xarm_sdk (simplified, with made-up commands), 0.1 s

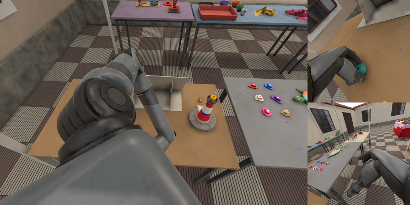R 422 -349 373, 47 58 -67, 81 -58 6, 96, tips 17 -13 122, 29 106 124, 6 107 125, -18 107 121. L 211 335 17, 1 0 -100, 27 -96 0, 37, tips 16 -19 123, 26 -74 125, 6 -73 124, -13 -40 63. Base. Head 56 52. Camera 91 63 778, 34 51 -79, 83 -55 0
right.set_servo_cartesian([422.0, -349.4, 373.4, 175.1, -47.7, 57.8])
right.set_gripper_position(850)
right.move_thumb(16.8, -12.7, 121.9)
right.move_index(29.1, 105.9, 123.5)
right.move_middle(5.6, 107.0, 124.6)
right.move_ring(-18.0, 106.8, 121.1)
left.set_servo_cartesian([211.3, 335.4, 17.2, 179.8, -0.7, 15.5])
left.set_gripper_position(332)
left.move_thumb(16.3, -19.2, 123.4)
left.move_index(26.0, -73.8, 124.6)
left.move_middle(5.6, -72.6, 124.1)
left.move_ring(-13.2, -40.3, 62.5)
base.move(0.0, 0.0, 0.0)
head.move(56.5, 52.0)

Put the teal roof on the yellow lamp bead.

right.set_servo_cartesian([422.1, -349.4, 373.4, 175.1, -47.7, 57.8])
left.set_servo_cartesian([211.3, 335.4, 17.0, 179.8, -0.7, 15.5])
left.set_gripper_position(203)
left.move_thumb(17.8, -34.3, 120.6)
left.move_index(25.0, -64.1, 122.8)
left.move_middle(5.6, -64.9, 122.2)
left.move_ring(-13.2, -40.3, 59.5)
